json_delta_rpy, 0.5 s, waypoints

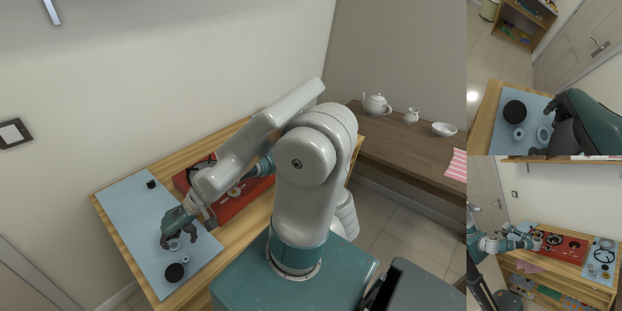R 377 35 940, 3 2 -100, 48 88 3, 39, tips 15 10 124, 15 83 125, 6 43 74, -10 41 66, -21 39 60. Base. Camera -24 183 1558, 57 -55 -61, -71 -70 -4

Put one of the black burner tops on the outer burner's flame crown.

{"arm": {"position": {"x": -22.4, "y": 51.1, "z": -39.9}, "rotation": {"roll": -1.2, "pitch": 0.9, "yaw": 2.8}, "grip": 0.41, "thumb": {"thumb_x": 0.1, "thumb_y": -0.8, "thumb_z": 0.0}, "index": {"index_x": 0.0, "index_y": -0.2, "index_z": 0.0}, "middle": {"middle_x": 0.0, "middle_y": 0.0, "middle_z": 0.1}, "little": {"little_x": -0.4, "little_y": 0.2, "little_z": -0.5}}, "base": {"forward": 0.1, "left": 0.0, "turn_left": 0.0}}
